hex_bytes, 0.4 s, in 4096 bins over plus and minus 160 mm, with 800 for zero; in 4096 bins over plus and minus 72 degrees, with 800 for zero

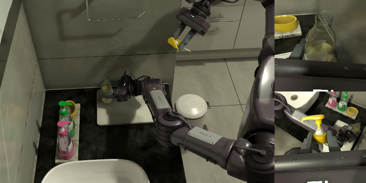R 141 822 989, -57 66 -49, -65 0 76, 30. L -136 1145 1071, -91 34 25, 26 0 96, 62. Base. Camera 2014, 0 73 68, 100 0 0

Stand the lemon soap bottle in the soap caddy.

800800800800800800FFF85B79971D80080080085E800800800
